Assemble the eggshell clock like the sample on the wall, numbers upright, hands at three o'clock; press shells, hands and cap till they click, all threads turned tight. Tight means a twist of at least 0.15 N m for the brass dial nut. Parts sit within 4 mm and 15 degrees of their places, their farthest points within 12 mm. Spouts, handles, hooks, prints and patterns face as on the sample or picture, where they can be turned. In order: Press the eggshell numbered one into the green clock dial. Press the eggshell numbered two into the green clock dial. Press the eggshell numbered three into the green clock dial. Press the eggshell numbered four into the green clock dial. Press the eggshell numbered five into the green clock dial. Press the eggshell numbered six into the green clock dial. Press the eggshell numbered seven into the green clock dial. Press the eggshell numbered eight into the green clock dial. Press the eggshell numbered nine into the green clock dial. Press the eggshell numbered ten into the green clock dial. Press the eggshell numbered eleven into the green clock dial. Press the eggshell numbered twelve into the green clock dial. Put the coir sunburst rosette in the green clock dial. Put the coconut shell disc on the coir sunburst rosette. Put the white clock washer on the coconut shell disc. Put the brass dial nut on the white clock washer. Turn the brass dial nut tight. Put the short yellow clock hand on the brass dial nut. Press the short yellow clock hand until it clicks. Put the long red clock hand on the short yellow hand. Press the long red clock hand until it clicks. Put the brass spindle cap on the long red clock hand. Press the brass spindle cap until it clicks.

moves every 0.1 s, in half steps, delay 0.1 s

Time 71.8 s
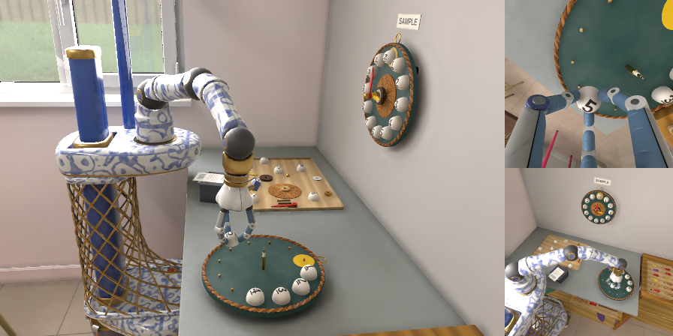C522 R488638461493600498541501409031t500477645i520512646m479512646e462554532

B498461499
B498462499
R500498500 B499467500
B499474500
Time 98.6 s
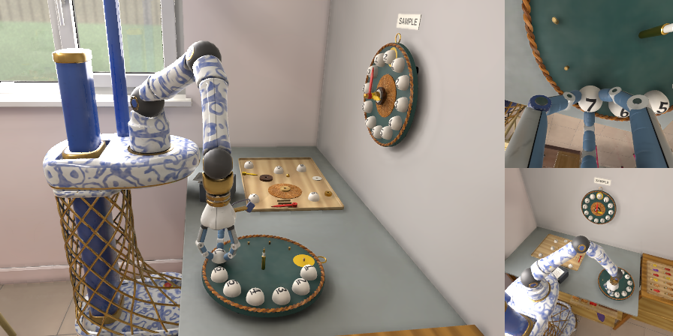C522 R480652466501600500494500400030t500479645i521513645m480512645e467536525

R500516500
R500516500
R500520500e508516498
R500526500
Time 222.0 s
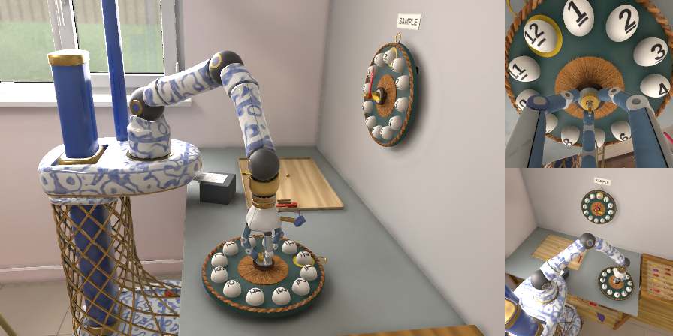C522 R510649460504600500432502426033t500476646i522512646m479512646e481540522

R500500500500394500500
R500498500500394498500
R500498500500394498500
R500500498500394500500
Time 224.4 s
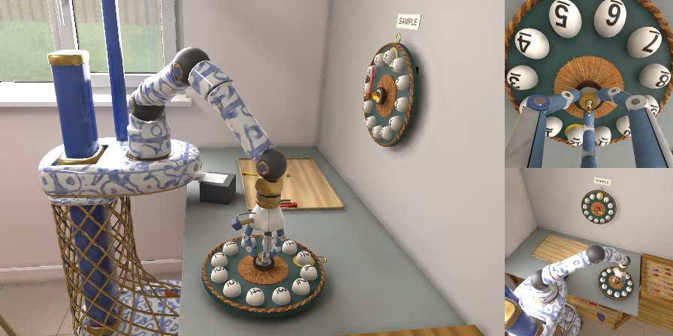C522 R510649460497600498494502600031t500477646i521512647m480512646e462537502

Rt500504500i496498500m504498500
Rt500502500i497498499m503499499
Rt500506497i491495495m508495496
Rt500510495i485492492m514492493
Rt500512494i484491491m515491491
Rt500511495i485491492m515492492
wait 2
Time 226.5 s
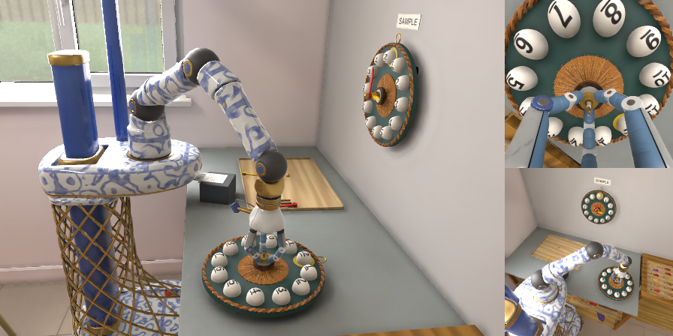C522 R510649460497600502589501545021t500481645i516509646m484510646e468538507

R500496502500606502500
R498496502502606500500
R498496502502606500500
R498496502500608500500
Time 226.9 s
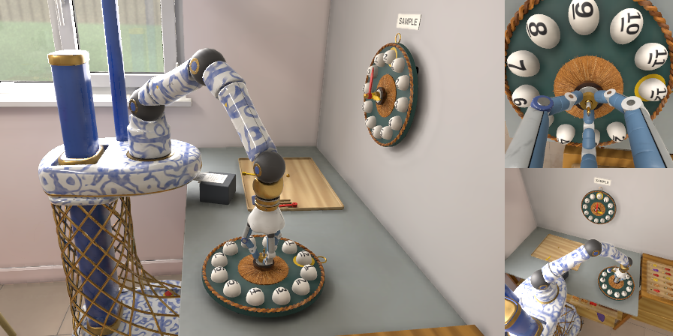C522 R510649460499600504594502466021t500482645i516509646m484510646e471538510

R498496502500608500500m514490492
R500496502502606500500
R500496502502606500500
R498496502500606500500
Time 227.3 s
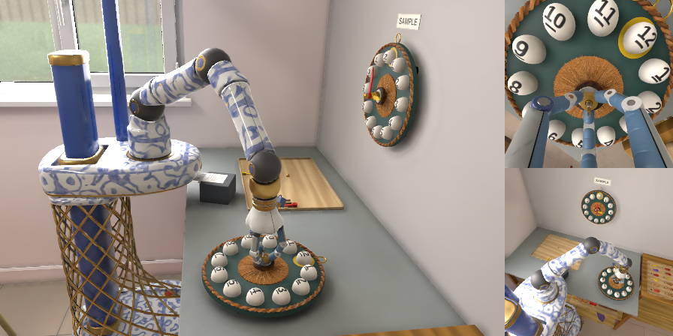C522 R510649460503600504530503405021t500482645i516509646m484509646e476538515

R498496502500606502500
R500496502502606502500e527510533
R500498502500606500500
R500496504500606500500
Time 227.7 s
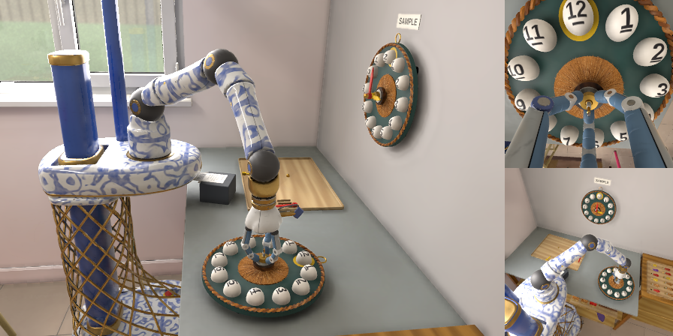C522 R510649459504600501450503413021t500482645i516509646m484509646e481540522

R500496502500606500500
R500498502500606502500
R500496502500608502500
R500496502500606500500
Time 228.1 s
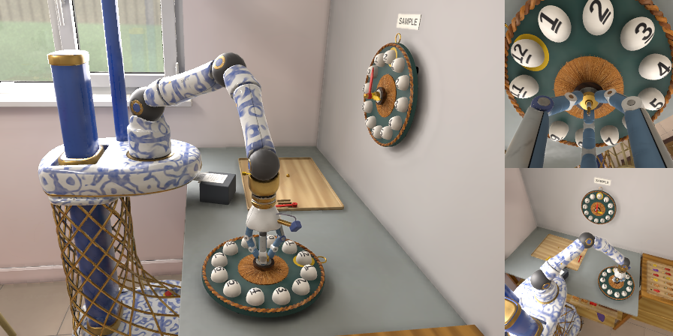C522 R510649459503600498406502467021t500482646i516509646m484509646e485542526

R500498502500606500500
R500498502500600500500
R500496502500562500500
R500496502500520500500
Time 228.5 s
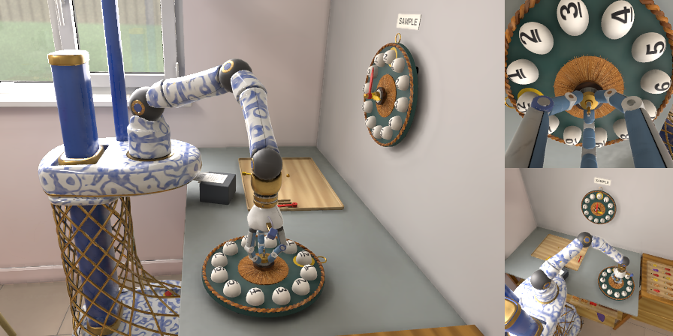C522 R510649460500600496413502549021t500481646i516509646m484509646e489547531

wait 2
Rt500508496i488494494m510493494
Rt500503499i496498498m503498498
Rt500499500i501500500m499500500
Rt500499500i501501500m499501500
Rt500498500i501501500m498501500
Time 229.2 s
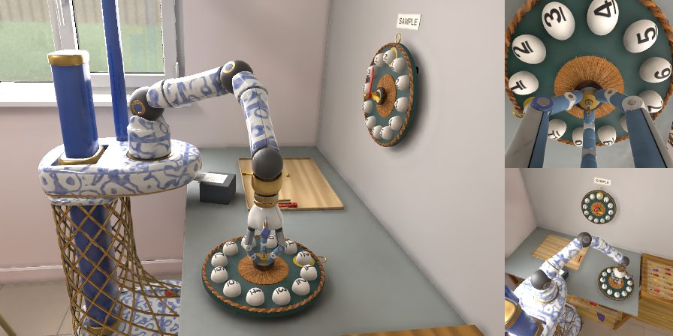C522 R510648460500600496415502553024t500480646i518510647m483510646e489547531

Rt500498500i501501500m498501500
hold
hold
R500500500500492500500i501501500m499501500
R498500500500456500500t500499500i502501500m498501500
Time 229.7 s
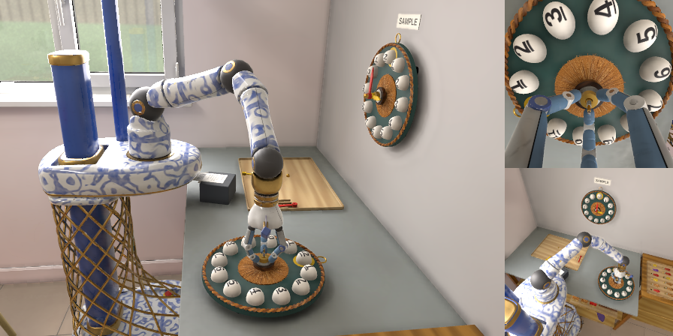C522 R510648460500600496415502552028t500478646i519511647m481511646e489547531

R498500500500414500500t500498500
R500500500500396500500i501501500
R500498500500394500500e481482479
R500498498500394498500
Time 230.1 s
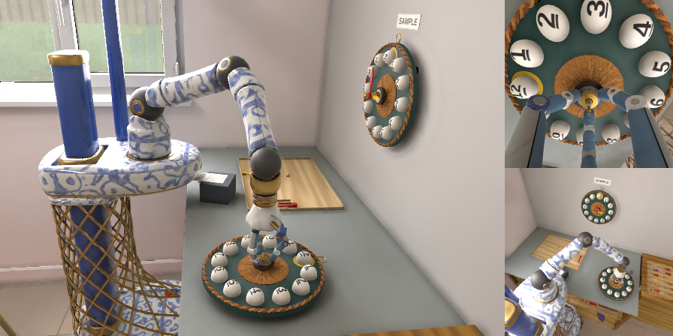C522 R510649460502600497400502491032t500476646i521512647m480512646e485543527

R500500498500392498500
R500498498498394498500
R498498500498394500500
R500498500500394500500
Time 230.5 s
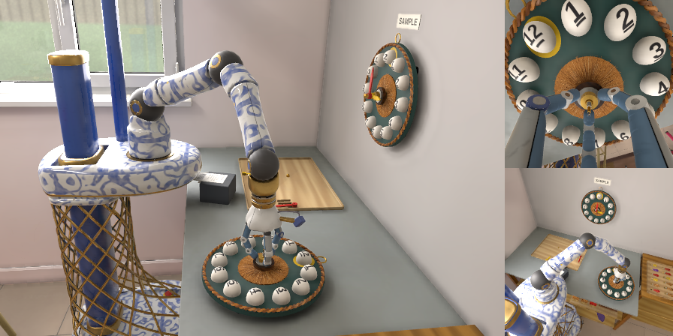C522 R510649460504600499431502428032t500476646i521512647m480512646e481540523

R500500500500394500500
R500500498500394500500
R500498500500394500500
R500500500500394500500
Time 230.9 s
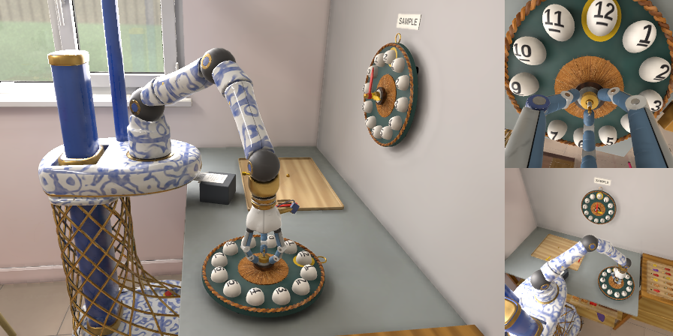C522 R510648460503600502506502400032t500476646i521512647m480512646e477538517

R500500498500394498500
R500500500500394498500e488500484
R500498500500394500500
R500500502500396500500
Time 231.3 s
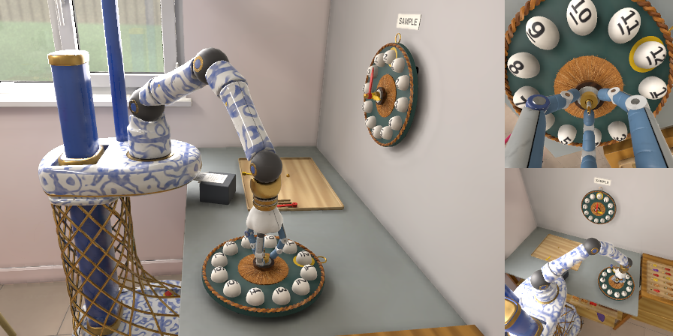C522 R509648460501600504577502437032t500476646i521512647m480512646e473538512

R500500500500394500500
R500500500498394500500
R500500500498394500500
R500500502500392500500
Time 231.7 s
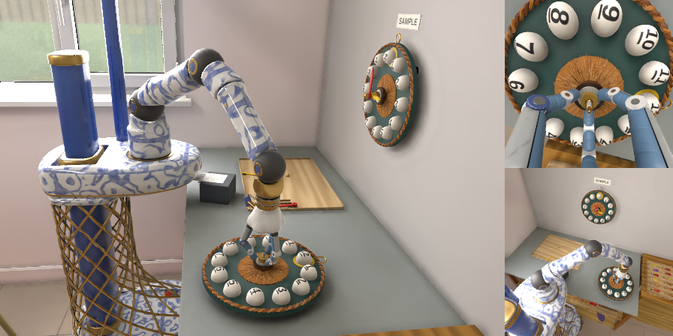C522 R510649460497600503597502523032t500476646i521512647m480512646e469538508

R500500500500394500500
R500500500500394500500
R500498502500394500500
R500498502500394498500
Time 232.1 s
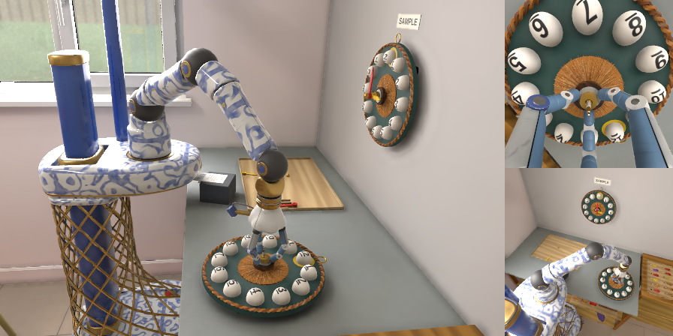C522 R509649460496600500549502587032t500476646i521512647m480512646e465537505

R500500500500402498500
R500500500498440500500
R500500500498482500500
R500498500500498500500
